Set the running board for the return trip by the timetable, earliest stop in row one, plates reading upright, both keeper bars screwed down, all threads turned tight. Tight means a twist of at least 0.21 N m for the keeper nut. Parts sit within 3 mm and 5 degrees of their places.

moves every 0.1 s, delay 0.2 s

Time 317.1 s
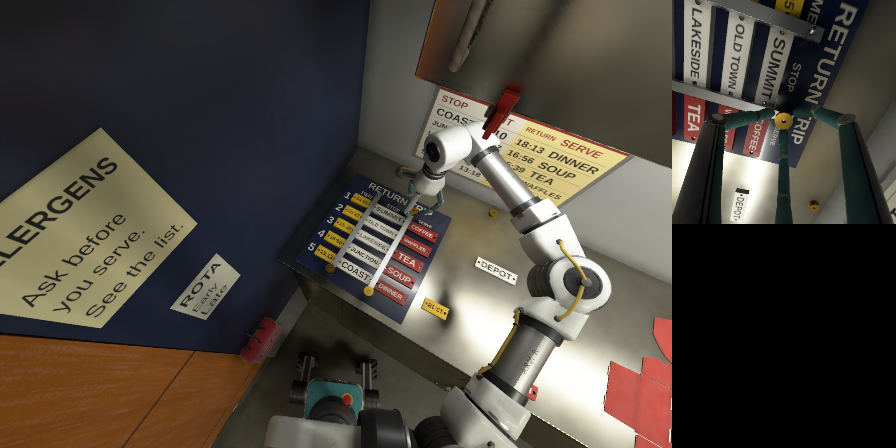C563 R559693359499600500543500590033t500477700i520512700m480511699e605630283

R499499499500448500500
R499499499500472500500
hold
hold
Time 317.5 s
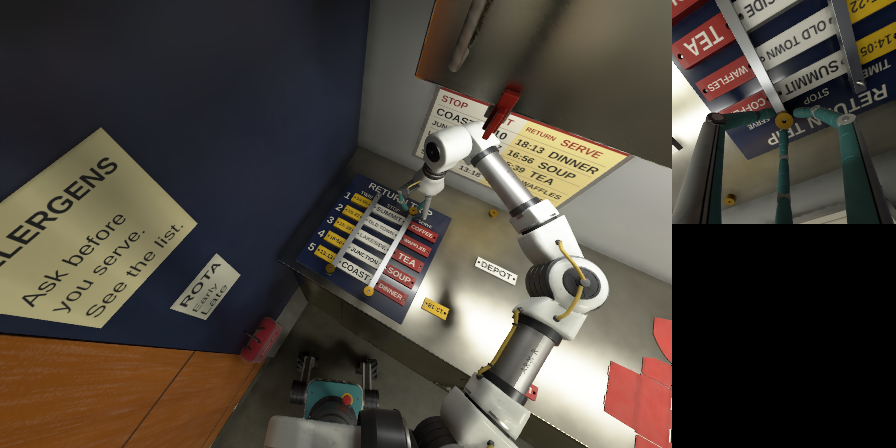C563 R559693359499600500488500599033t500477700i520512700m480511699e605631283

hold
hold
Rt500505500i495497500m504498500
hold
Rt500505500i495497500m504498500
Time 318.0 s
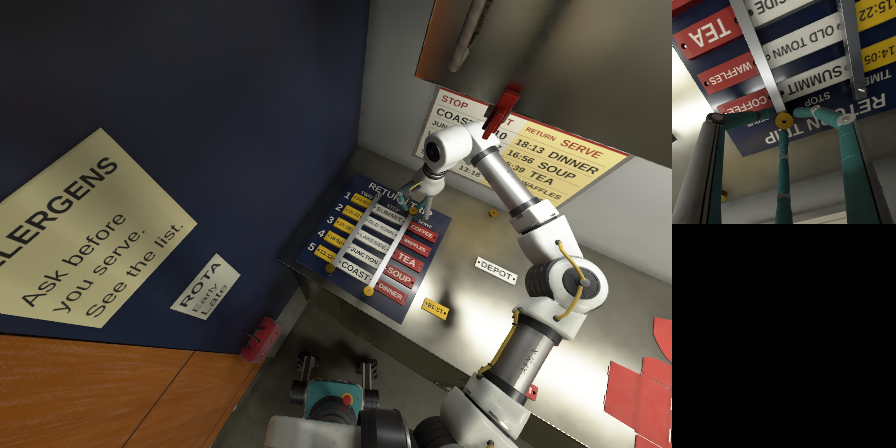C563 R559693359499600500487500599027t500480700i517510700m482510699e605631283

Rt500505500i499499499m504498500
Rt500502499i496498498m502499499
Rt500505498i491495497m507496497
Rt500508497i488493496m510494496
hold
R499498499500513500500
R499499499500537500500m510495497
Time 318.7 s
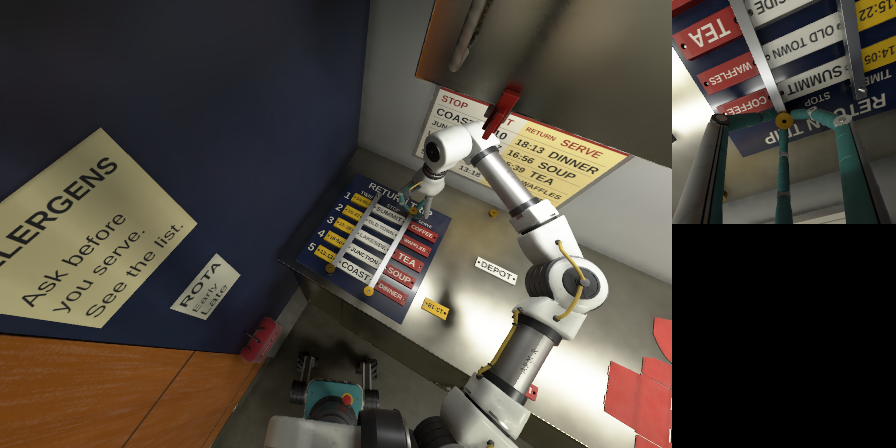C563 R559693359499600500487500599022t500483699i515509699m484508699e605631283

R499499499500559500500e499496500
R498499499500571500500i488494496
R498499499500574499500t500508498i487494496
R498499499500576500500m510494497
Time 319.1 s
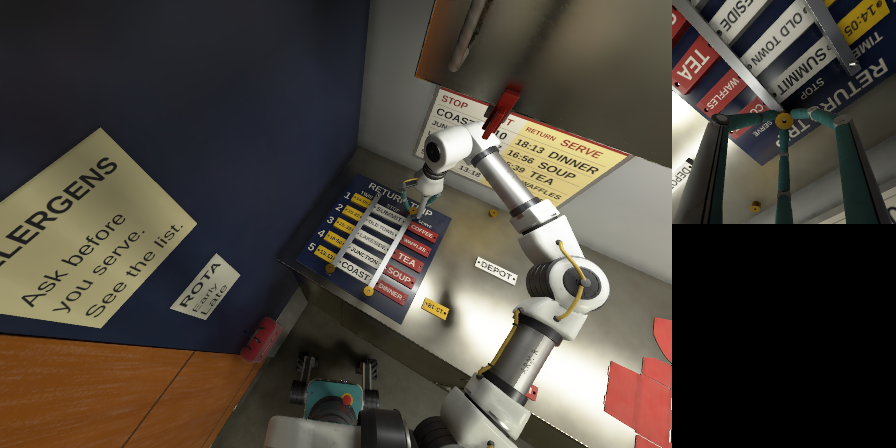C563 R559693359499600500540500592022t500483699i516508699m485509699e605629283

R499499499500576500500
R499499499500576500500e499495499
R499499499500576500500
R499499499500577500500
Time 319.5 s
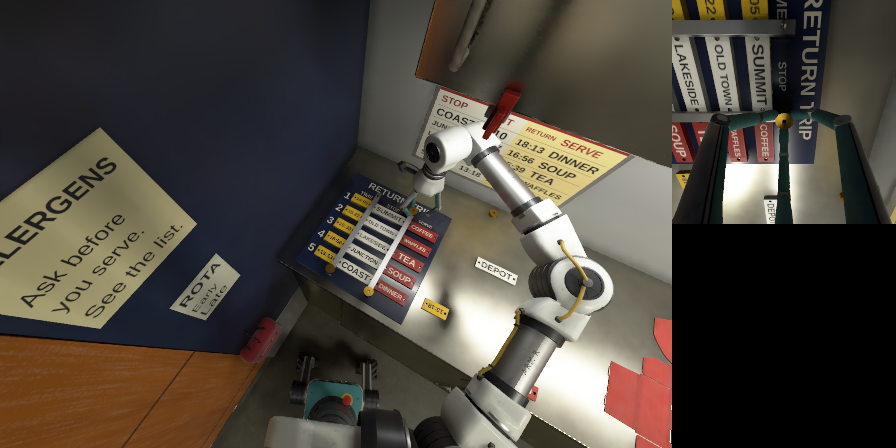C563 R559693359499600500596501527022t500483699i515509699m485509699e604628282

R499499499499577500500t500509497i487493496m511494496
R499499499499576500500e497495501
R499499499499576499500m511494496
R499499499500576499500i486493495
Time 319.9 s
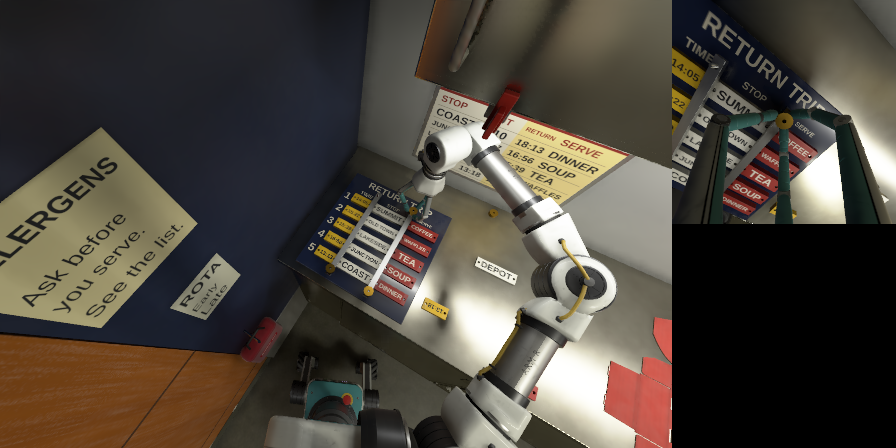C563 R559693359499600500582501442022t500483699i515509700m485509699e604626282

R500499499500577500500
R500499499500577500500t500510497i485492495m512493496e498493499
R500499499500577500500
R499499499500576500500m513493495
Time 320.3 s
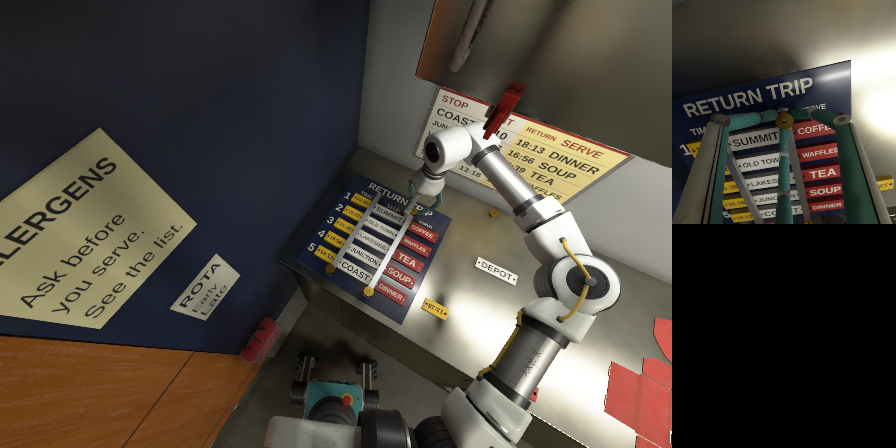C563 R559693359499600500495500400022t500483699i515509699m485508699e604623281

R499499498500576500500
R499499499499576500500
R499499499499576500500e496494500
R499499499499576500500
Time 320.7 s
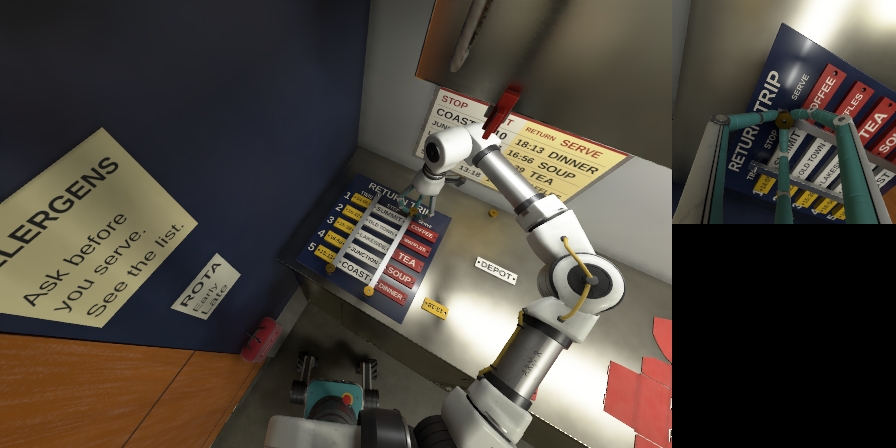C563 R559694360499600500427500432021t500483699i515509699m485508699e603621281

R499499498500577500500
R499499498500577500500
R498499498500577500500e496492499
R498499499499576500500
